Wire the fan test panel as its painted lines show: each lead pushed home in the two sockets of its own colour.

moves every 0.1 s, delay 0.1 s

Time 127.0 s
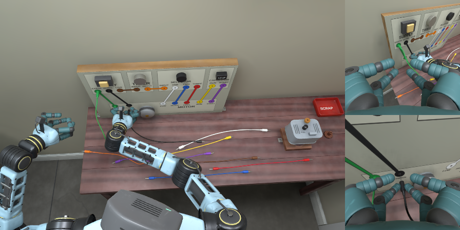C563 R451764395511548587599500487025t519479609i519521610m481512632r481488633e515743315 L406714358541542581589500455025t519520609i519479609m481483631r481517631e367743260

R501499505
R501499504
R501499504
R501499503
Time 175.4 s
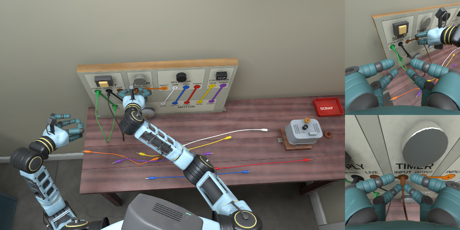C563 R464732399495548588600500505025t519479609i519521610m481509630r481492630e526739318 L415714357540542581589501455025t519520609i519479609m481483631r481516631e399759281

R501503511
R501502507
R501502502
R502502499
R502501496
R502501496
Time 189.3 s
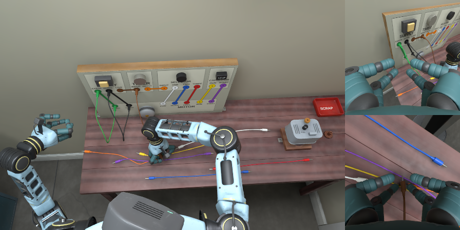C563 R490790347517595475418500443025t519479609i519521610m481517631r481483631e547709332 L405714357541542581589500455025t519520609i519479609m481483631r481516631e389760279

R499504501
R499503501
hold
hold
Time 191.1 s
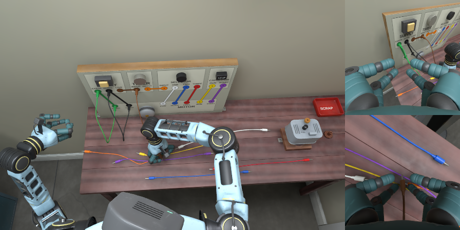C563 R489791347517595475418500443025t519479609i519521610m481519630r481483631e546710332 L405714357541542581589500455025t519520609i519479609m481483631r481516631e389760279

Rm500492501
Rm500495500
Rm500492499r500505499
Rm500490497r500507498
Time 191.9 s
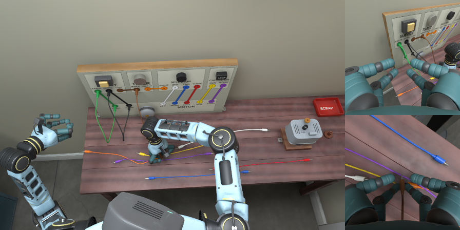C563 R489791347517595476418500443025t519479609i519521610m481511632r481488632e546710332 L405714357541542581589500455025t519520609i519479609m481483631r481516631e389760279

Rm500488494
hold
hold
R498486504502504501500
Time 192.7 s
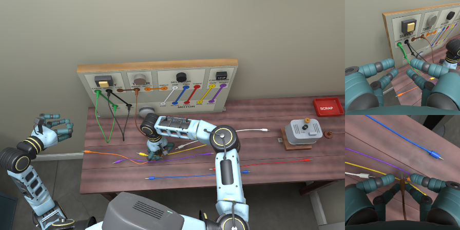C563 R488785350513596477414500450025t519479609i519521610m481511632r481489632e546706332 L405714357541542581589500455025t519520609i519479609m481483631r481516631e389759279

hold
hold
hold
hold
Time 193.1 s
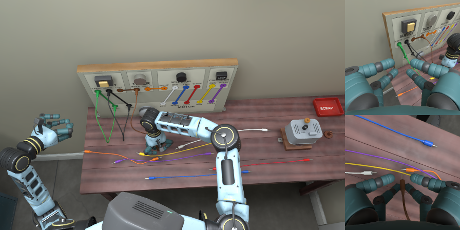C563 R486781353509597479408500461025t519479609i519521610m481511632r481489632e546705332 L405714357541542581589500455025t519520609i519479609m481483631r481516631e389760279

R498496504502508501500
R494493509503516501500
R492490513504522501500
R491489513504524501500
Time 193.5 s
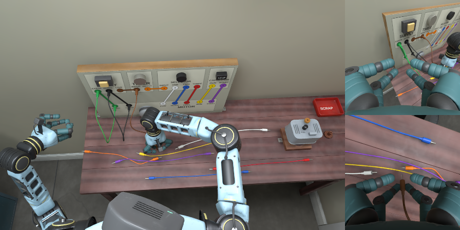C563 R485780355507598480405500468025t519479609i519521610m481511632r481489632e546704332 L405714357541542581589500455025t519520609i519479609m481483631r481516631e389760279

R492489512504525501500
R492489511503525501500e497494500
R492489511502525501500
R493489510502525500500
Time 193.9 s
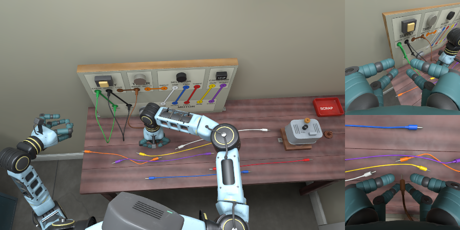C563 R482777359501598482400500494025t519479609i519521610m481511632r481489632e546703332 L405714357541542581589500455025t519520609i519479609m481483631r481516631e389759279

R493489509501525500500
R493488508501525500500
R493487508500525501500
R494487507500525501500
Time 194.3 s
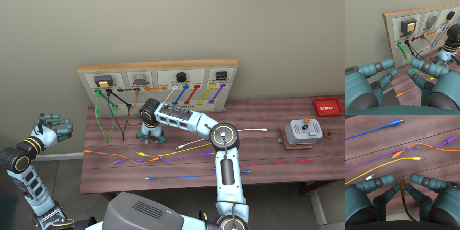C563 R479774362497599484402500522025t519479609i519521610m481511632r481489632e545702332 L405714357541542581589500455025t519520609i519479609m481483631r481516631e389759279

R495487507499525501500e497493500
R495487507499525501500
R495487506499525501500
R495487506498525501500
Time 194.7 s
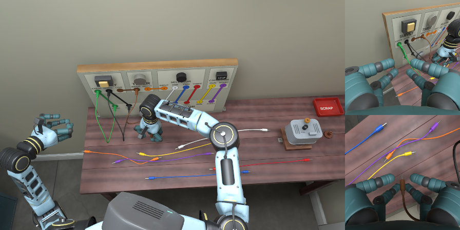C563 R477770365492598485412500548025t519479609i519521610m481511632r481489632e544700332 L405714357541542581589500455025t519520609i519479609m481483631r481516631e389759279

R495486506498525502500
R495486506498525502500
R496486505498525503500
R496485505498525503500
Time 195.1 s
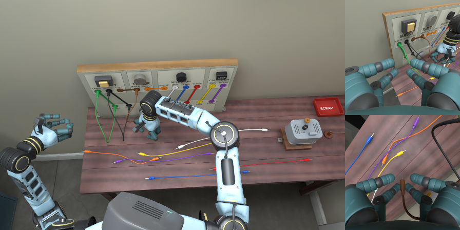C563 R475766367486598486429500571025t519479609i519521610m481511632r481489632e545698332 L405714357541542581589500455025t519520609i519479609m481483631r481516631e389759279

R496485504497525504500e505493499
R496485504497525504500
R496485505498525505500
R496485505498525505500
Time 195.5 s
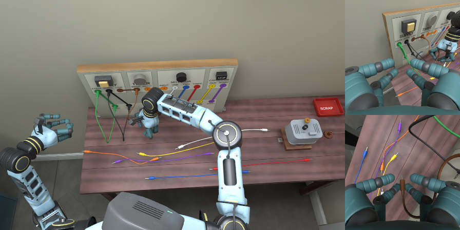C563 R473761369479597488451500587025t519479609i519521610m481511632r481489632e546696332 L405714357541542581589500455025t519520609i519479609m481483631r481516631e389760279

R496485504498525506500
R496485504498524506500
R496485504499524506500
R496485504499524507500e510490497
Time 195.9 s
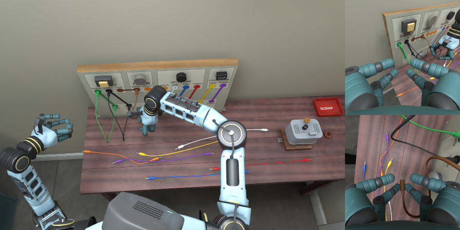C563 R471756371471595493477500597025t519479609i519521610m481511632r481489632e550694331 L405714357541542581589500455025t519520609i519479609m481483631r481516631e389760279

R496485504500524507500
R496485504500524507500
R496485503501524507500
R496485503501524508500
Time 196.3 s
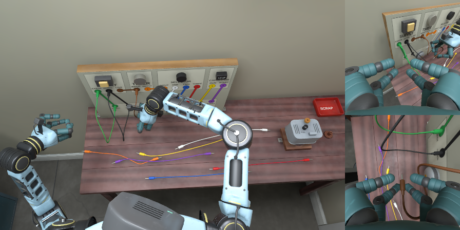C563 R469751373462593503507500600025t519479609i519521610m481511632r481489632e554689330 L405714357541542581589500455025t519520609i519479609m481483631r481516631e389760279

R495486503502524508500
R495486504502524508500e505485495
R494486504503524508500e503482494
R494486504503524508500e501480493
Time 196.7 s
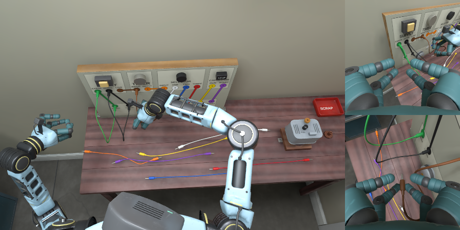C563 R467747375458589514530500595025t519479609i519521610m481511632r481489632e556686328 L405714357541542581589500455025t519520609i519479609m481483631r481516631e389760279

R493486503504524508500
R492486503505524508500
R492487503505523508500
R491487504506523508500
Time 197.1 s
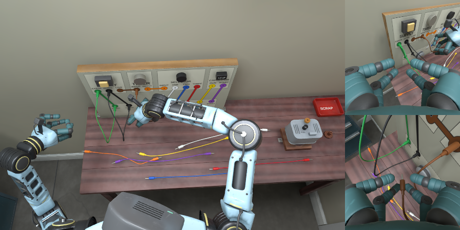C563 R465743377456585529555500584025t519479609i519521610m481511632r481489632e556679326 L405714357541542581589500455025t519520609i519479609m481483631r481516631e389760279

R491488505506523508500
R490488505507524507500
R489489506508524507500e471477490
R488489506508524506500e471485493
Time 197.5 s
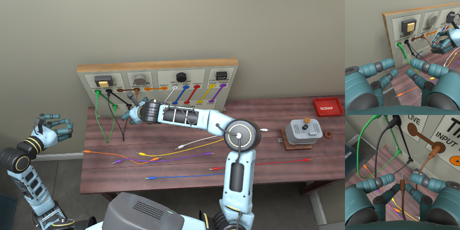C563 R462739379459579545574500567025t519479609i519521610m481511632r481489632e551672323 L405714357541542581589500455025t519520609i519479609m481483631r481516631e389760279

R486489507509523506500e473498500
R484490508509523505500e479518510
R482491509510522505500e486552525
R484492510510522505500e487573530
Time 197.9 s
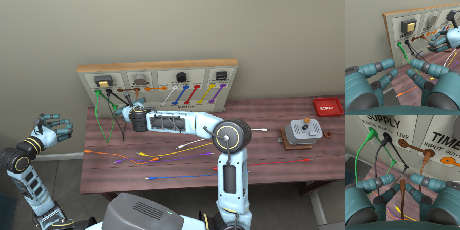C563 R456736382470571564590499544025t519479609i519521610m481511632r481489632e541674325 L405714357541542581589500455025t519520609i519479609m481483631r481516631e389760279

R491493509508517504500e490564523
R498495507505511503500
hold
R502499500
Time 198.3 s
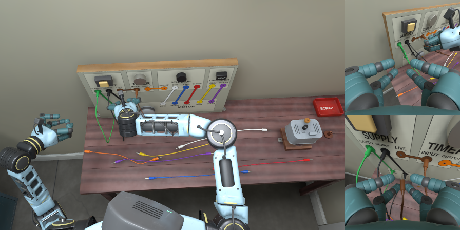C563 R453734385479565573596500528025t519479609i519521610m481511632r481489632e539689330 L405714357541542581589500455025t519520609i519479609m481483631r481516631e389760279

hold
hold
R493498506504507501500e484523503
R487497512507514501500e469538502
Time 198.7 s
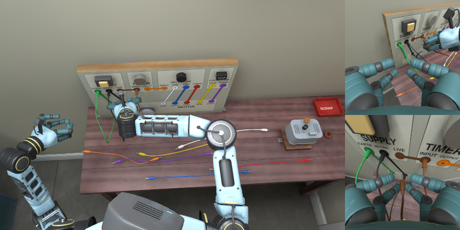C563 R453734385479564574596500527025t519479609i519521610m481511632r481489632e539690331 L405714357541542581589500455025t519520609i519479609m481483631r481516631e389760279

R484497516508517502500e459543500
R485498517507515501500e461533496
R490498514506511501500e472522495
R495499510e480516497
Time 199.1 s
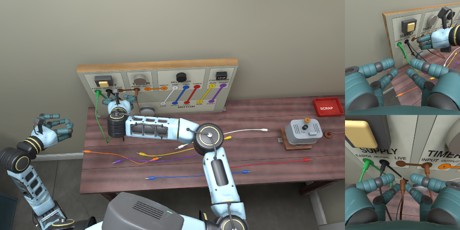C563 R448733390490559580599500512025t519479609i519521610m481511632r481489632e529701331 L405714357540542581589500455025t519520609i519479609m481483631r481516631e389759279

R498499506503504501500e488511497
Re493509498
hold
hold
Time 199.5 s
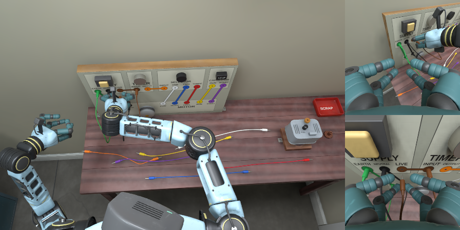C563 R447733393495556582600500506025t519479609i519521610m481511632r481489632e524705330 L405714357541542581589501455025t519520609i519479609m481483631r481516631e389760279

hold
hold
R501499501499500500500
R500499503497502499500e491502497
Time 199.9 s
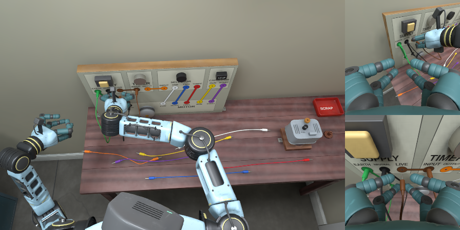C563 R447733393495556583600500506025t519479609i519521610m481511632r481489632e524706330 L405714357541542581589500455025t519520609i519479609m481483631r481516631e389760280

R499499505495503499500
R499499506494504499500e483506494
R500500506
R501500506
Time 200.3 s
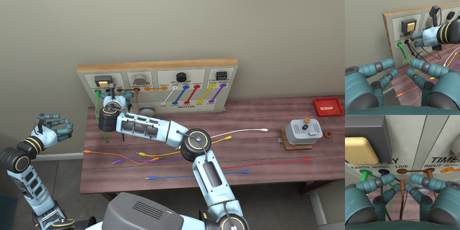C563 R446733395498560580600499503025t519479609i519521610m481511632r481489632e521706329 L405714357541542581589500455025t519520609i519479609m481483631r481516631e389760280

R501500505
R501499505
R501499504
R501499505
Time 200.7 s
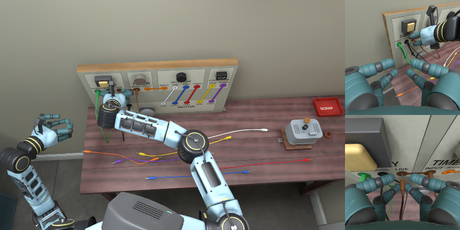C563 R446733397499561579600499502025t519479609i519521610m481511632r481489632e519707328 L405714357541542581589501455025t519520609i519479609m481483631r481516631e389760279

R501499506
R501499506
R501499507
R501500508
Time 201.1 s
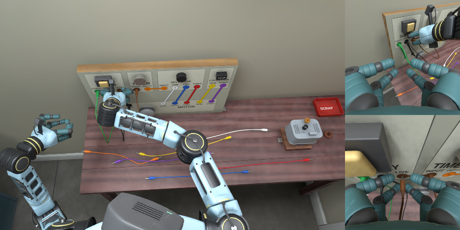C563 R446733399499562579600499502025t519479609i519521610m481511632r481489631e518707328 L405714357541542581589501455025t519520609i519479609m481483631r481516631e389760279

R501500507
hold
R502499503
hold
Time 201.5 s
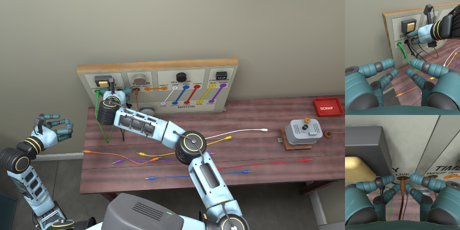C563 R446733400499562579600499502025t519479609i519521610m481511631r481490631e517707327 L405714357541542581589501455025t519520609i519479609m481483631r481516631e389760279

hold
Rm500507500r500491500
Rm500508500r500493499
Rm500508499
R501499499500500500500m500505500r500495499
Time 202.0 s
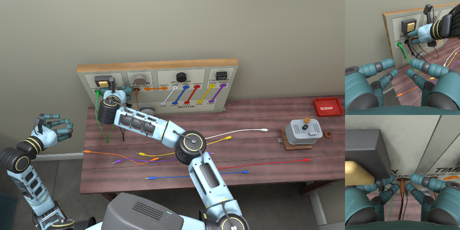C563 R446733401499562579600499502025t519480609i519521610m481518631r481484631e517707327 L405714357541542581589500455025t519520609i519479609m481483631r481516631e389759280

Rm500499500r500499500
hold
Rr500502501
hold
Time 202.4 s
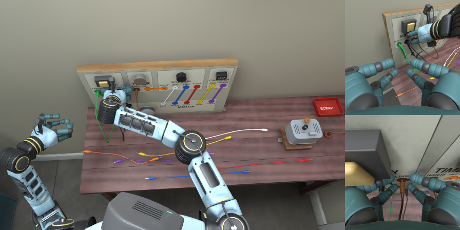C563 R446733401499562579600499502025t519479609i519521610m481517631r481482631e517707327 L405714357541542581589500455025t519520609i519479609m481483631r481516631e389760279

Rm500499500
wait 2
R502499494505499501500
R502499488510498501500
R502500484513497502500e518518505
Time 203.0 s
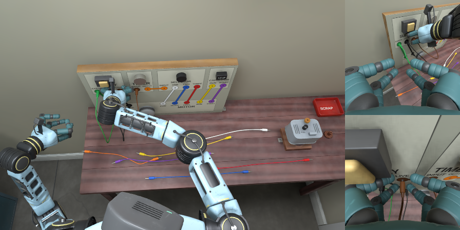C563 R446733401499560580600499502025t519479609i519521610m481516631r481484631e517707327 L405714357541542581589500455025t519520609i519479609m481483631r481516631e389760279

R502500483514497502500e515521504
R501499487e510519501
R501499492506499501500e505511500
R501499496503500500500e500503500
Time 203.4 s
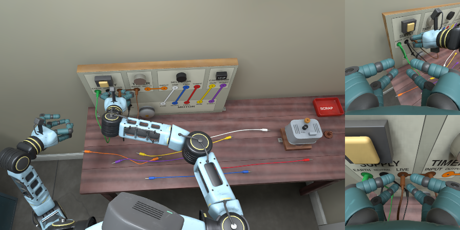C563 R446732396495549587600501505025t519479609i519521610m481516631r481484631e523712329 L405714357541542581589500455025t519520609i519479609m481483631r481516631e389760279

Re499500500
hold
hold
Rm500492500r500508500
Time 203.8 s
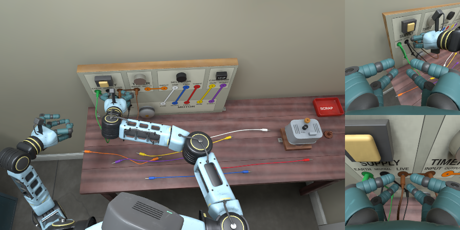C563 R446732396495547588600500505025t519479609i519521610m481516631r481484631e523713329 L405714357541542581589500455025t519520609i519479609m481483631r481516631e389760280

Rm500489498r500511498
Rm500489498r500510498
Rm500493498
Rm500489496r500510496
Rm500486494r500514494
Rm500485493r500515493
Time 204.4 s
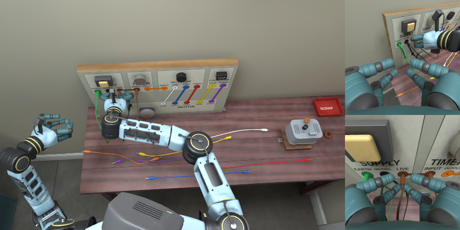C563 R446732396495547588600500505025t519479609i519521610m481509631r481491631e523713329 L405714357541542581589500455025t519520609i519479609m481483631r481516631e389760280

Rm500485493r500515493
hold
hold
R501500504
R501500509e495504498
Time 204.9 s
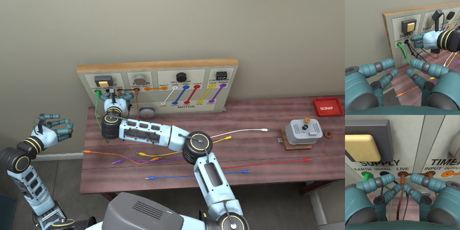C563 R446732396495547588600500505025t519479609i519521610m481509631r481491631e523713329 L405714357541542581589500455025t519520609i519479609m481483631r481516631e389760280

R501500514e494506497
R501501517m500495498r500505498e493508496
R501501518m500491496r500508496e494505497
R501502518m500487495r500511495
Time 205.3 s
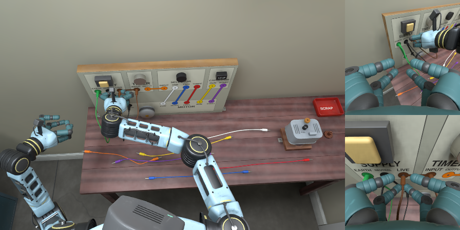C563 R446732397495548588600500506025t519479609i519521610m481510630r481492630e522715328 L405714356541542581589501455025t519520609i519479609m481483631r481516631e389760279

Rm500488496r500513495
Rm500489497
Rm500490498r500512496
hold
R502501512
R503501507
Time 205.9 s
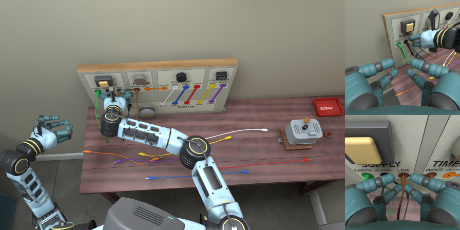C563 R446732397495549587600500505025t519479609i519521610m481511630r481493630e521716328 L405714355541542581589501455025t519520609i519479609m481483631r481516631e389760280

R503501504e503509499
R503500501e502509499
R503500501e500508499
Rr500505498
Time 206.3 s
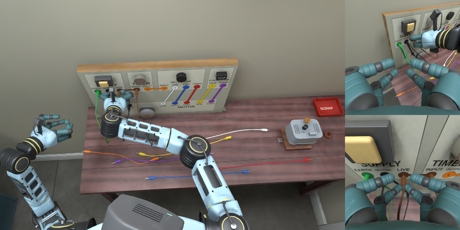C563 R446732396495548588600500505025t519479609i519521610m481511631r481493630e521717328 L405714357541542581589501455025t519520609i519479609m481483631r481516631e389759280

Rm500486494r500507496
Rm500485493r500510495
Rm500485493r500513494
Rm500485492r500515492
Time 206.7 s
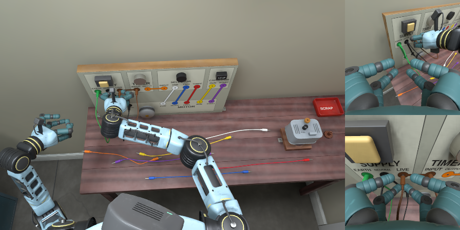C563 R446732396495548588600500505025t519479609i519521610m481509630r481491630e521718328 L405714357541542581589500455025t519520609i519479609m481483631r481516631e389760280

hold
R501500506
R501500511
R501500514
R501501517m500494499r500504499
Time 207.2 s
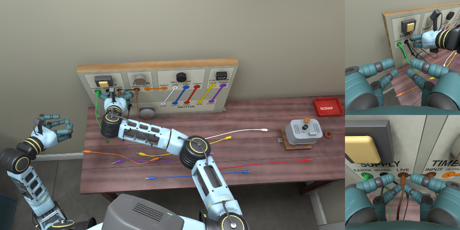C563 R446732397495548588600500505025t519479609i519521610m481510630r481492629e521718328 L405714356541542581589501455025t519520609i519479609m481483631r481516631e389760280

R501501518m500491499r500507499
R501501519m500492500r500508500
Rm500492500r500507500
Rr500508500
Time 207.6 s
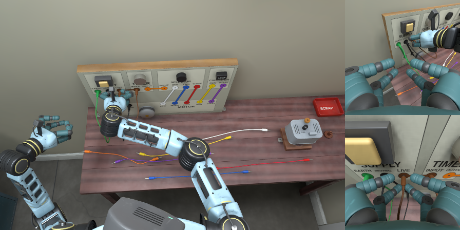C563 R446732397495548587600500506025t519479609i519521610m481512631r481493630e520718327 L405714355541542581589501455025t519520609i519479609m481483631r481516631e389760279

Rr500509498
R503502518
R504502513
R505501507r500501498
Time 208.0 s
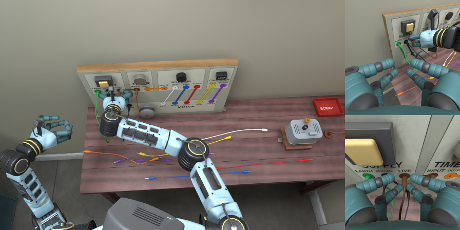C563 R445732397495549587600500506025t519479609i519521610m481516634r481495630e519718327 L405714355540542581589501455025t519520609i519479609m481483631r481516631e389760280

R506501501m500488497
R506500498m500489498r500501498
Rr500504498
Rr500508498
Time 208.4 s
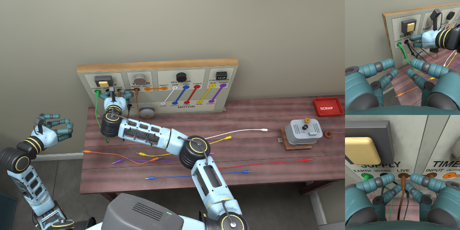C563 R446732397495548588600500506025t519479609i519521610m481513634r481492629e521719328 L405714357541542581589500455025t519520609i519479609m481483631r481516631e389760280

R502499499r500509499
hold
hold
hold
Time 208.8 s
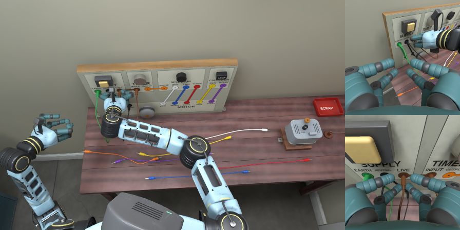C563 R446732397495547588600500506025t519479609i519521610m481514635r481493631e521719328 L405714357541542581589500455025t519520609i519479609m481483631r481516631e389760280

R503500506
R502501511
R502501515
R502501518r500504498
R503502518m500490498r500505497
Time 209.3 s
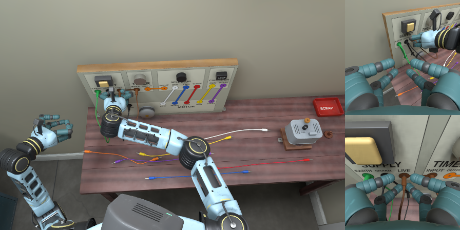C563 R445732397495548588600500506025t519479609i519521610m481515635r481494630e521719327 L405714356541542581589501455025t519520609i519479609m481483631r481516631e389760279

R504502518r500506496
Rm500491499r500510495
Rr500513494
Rm500492499r500512496
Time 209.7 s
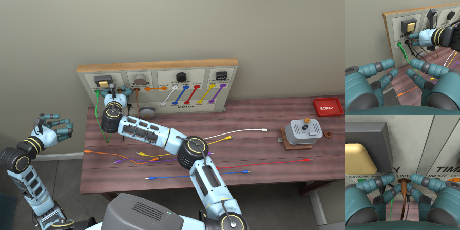C563 R446733401495548588600500505025t519479609i519521610m481513635r481492629e519718327 L405714357541542581589500455025t519520609i519479609m481483631r481516631e389760280

R502499503r500511497
R503499498m500491498
R503498493m500491498r500511496
R504498488r500512495
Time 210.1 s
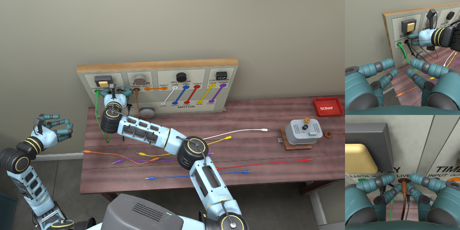C563 R445733401495548588600500505025t519479609i519521610m481514636r481493630e519718327 L405714357541542581589500455025t519520609i519479609m481483631r481516631e389760280

R504498485m500490498r500514494
R503498486
hold
hold
